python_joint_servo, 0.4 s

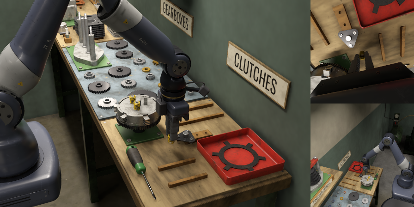R joints 3 41 93 0 46 -2, 494 -26 58, -1 0 -100, -2 -100 0, 17. Torso joints 478. Base. Camera 83 -880 715, 33 79 -51, 92 -39 0
arm.servo_j([0.061, 0.720, 1.630, -0.002, 0.799, -0.041])
arm.gripper.move(0.017)
torso.move(0.478)
base.move(0.000, 0.000, 0.000)

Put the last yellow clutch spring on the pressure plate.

arm.servo_j([0.023, 0.569, 1.600, -0.003, 0.979, -0.078])
arm.gripper.move(0.012)
